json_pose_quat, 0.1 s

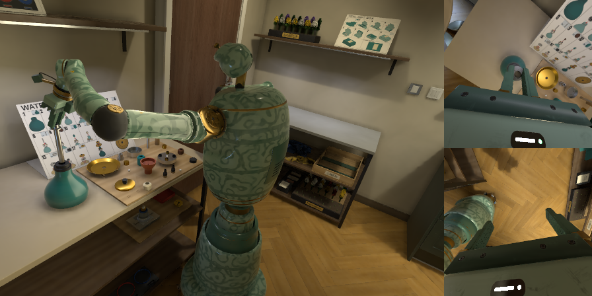R 192 -568 175, 0 0 -100, 0 -100 0, 110. L 521 512 326, 40 17 -90, 38 -93 0, 17. Base. Camera -384 918 716, 44 -78 -44, -83 -54 13
{"right": {"position": [0.192, -0.568, 0.175], "rotation": [0.000, -1.000, 0.000, 0.001], "gripper": 0.110}, "left": {"position": [0.521, 0.512, 0.326], "rotation": [0.044, -0.956, -0.189, -0.218], "gripper": 0.017}, "base": [0.000, 0.000, 0.000]}

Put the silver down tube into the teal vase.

{"right": {"position": [0.191, -0.568, 0.175]}, "left": {"position": [0.522, 0.512, 0.323], "rotation": [0.044, -0.956, -0.189, -0.221], "gripper": 0.000}}
